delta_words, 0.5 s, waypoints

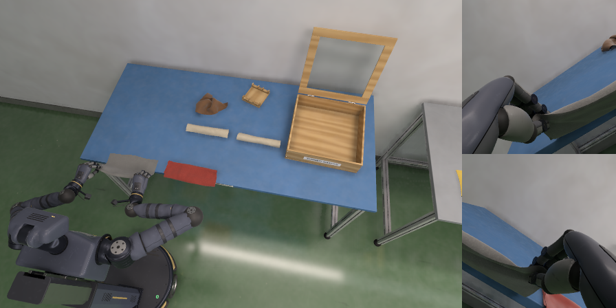R -527 1408 623, 2 72 69, 8 -69 72, 0, tips 15 38 126, 22 52 126, 3 50 127, -13 47 122, -28 49 109. L -777 1403 673, 25 74 63, -21 67 -71, 0, tips 16 -38 125, 24 -49 125, 5 -47 126, -12 -47 122, -28 -49 109. Base. Camera 2341, -3 88 47, 100 4 0

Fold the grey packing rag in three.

R right 4 up 6 away 13 tipnear 8 tipleft 1 open 1t502523491i498488495m501491495r500500500l500500500 L right 3 up 6 away 14 tipnear 8 tipleft 2t501480493i496511495m500505497r500500500l500499500 B500500500
